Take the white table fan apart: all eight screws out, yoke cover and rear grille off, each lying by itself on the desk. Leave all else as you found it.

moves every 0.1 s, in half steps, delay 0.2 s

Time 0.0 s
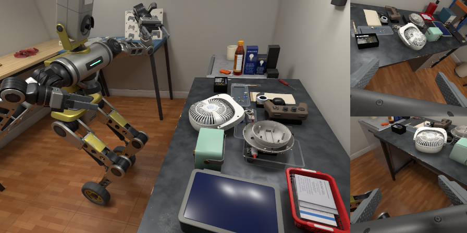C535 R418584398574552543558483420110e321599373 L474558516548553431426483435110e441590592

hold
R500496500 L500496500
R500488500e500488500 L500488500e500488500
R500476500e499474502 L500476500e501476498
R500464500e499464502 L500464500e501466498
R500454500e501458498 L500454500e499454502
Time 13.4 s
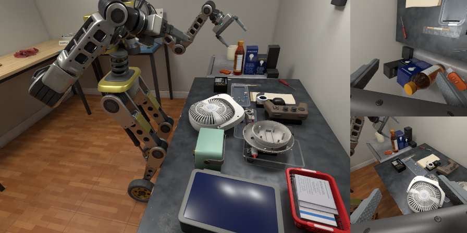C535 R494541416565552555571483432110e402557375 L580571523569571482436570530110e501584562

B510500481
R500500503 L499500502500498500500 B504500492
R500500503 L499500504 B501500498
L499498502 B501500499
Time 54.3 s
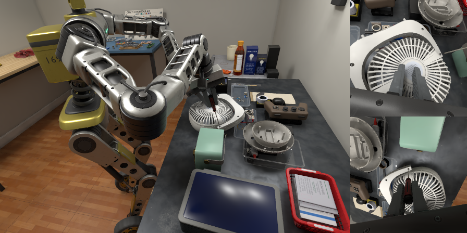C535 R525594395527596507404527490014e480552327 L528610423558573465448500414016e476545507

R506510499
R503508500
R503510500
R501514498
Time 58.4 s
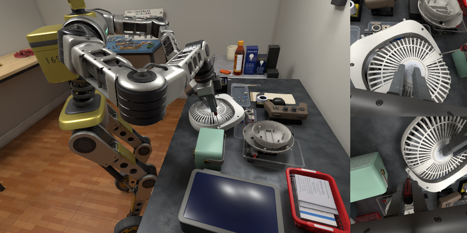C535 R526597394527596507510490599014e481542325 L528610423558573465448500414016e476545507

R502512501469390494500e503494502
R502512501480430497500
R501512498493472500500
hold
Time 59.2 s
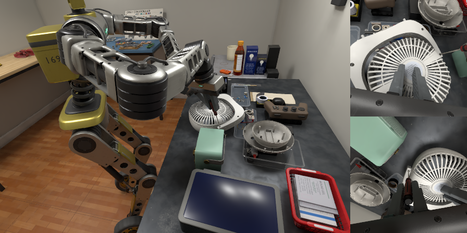C535 R526597395528596507435513575014e482539325 L528610423558573465448500414016e476545507

R498498499533616510500
R501500498533616510500
R504502498531616509500
R501502498532616507500e497504498
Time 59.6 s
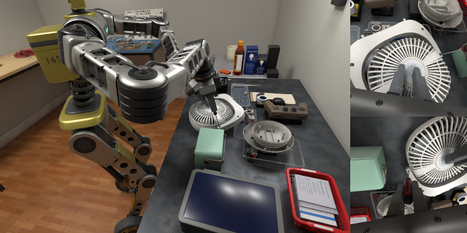C535 R526596394526596507513490599014e482541325 L528610423558573465448500414016e476545507

R501502498532616507500
R501502498533616510500
R500502500533616510500
R500502500532616507500
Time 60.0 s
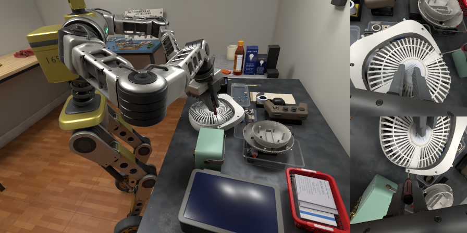C535 R526596394527596506582474550014e481543325 L528610423558573465448500414016e476545507

R500502500532616507500
R500502500533618510500e500502500
R500502500533618510500
R503502500531616509500
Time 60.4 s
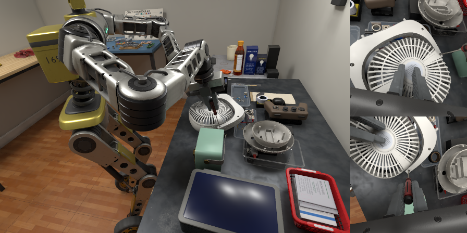C535 R525596394527596507590477464014e481545325 L528610423558573465448500414016e476545507

R502502501531616509500
R502502501532616507500
R502502501532616507500
R502502501533616510500
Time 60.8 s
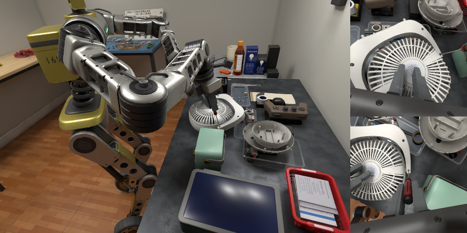C535 R525596394527596506530498405014e481547325 L528610423558573465448500414016e476545507

R502502501533618510500
R502502501533618510500
R503502500532616507500e497508500
R503502500532616507500
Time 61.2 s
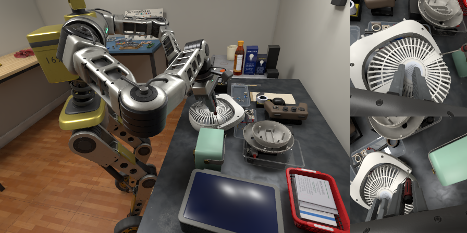C535 R525597395526596507447520418014e480550326 L528610423558573465448500414016e476545507

R503504500530608507500
R503508500520568507500
R503512500508526503500
hold
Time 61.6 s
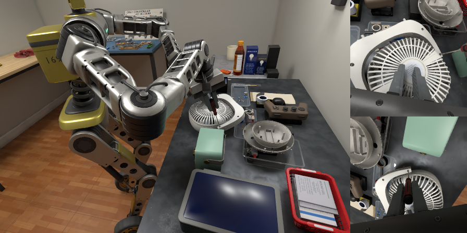C535 R525597395527596507405528485014e480552326 L528610423558573465448500414016e476545507

hold
hold
R503506500
R503500500
hold
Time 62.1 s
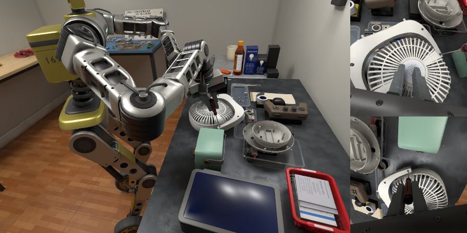C535 R525597395527596507404528491014e479553327 L528610423558573465448500414016e476545507

R503502500497492500500
R500506500487454498500
R500510500476412495500
R498512499470392493500
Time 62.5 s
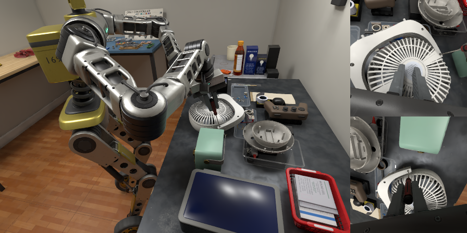C535 R526597395527596507405527485014e480553327 L528610423558573465448500414016e476545507

R501512498470396493500
R501510498482434497500
hold
R503510500499496502500
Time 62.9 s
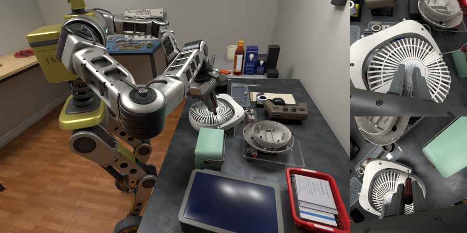C535 R525597395528596507442522422014e480551326 L528610423558573465448500414016e476545507

hold
hold
R503504500e501492498
R504500498
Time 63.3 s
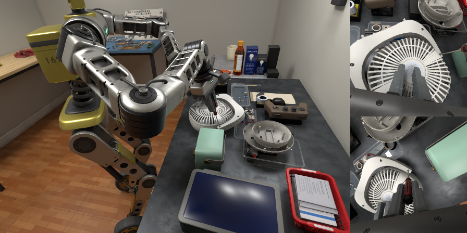C535 R525597395527596507445521419014e480550326 L528610423558573465448500414016e476545507

hold
R504502498497492500500
R501506498487454498500
R498510499476414495500
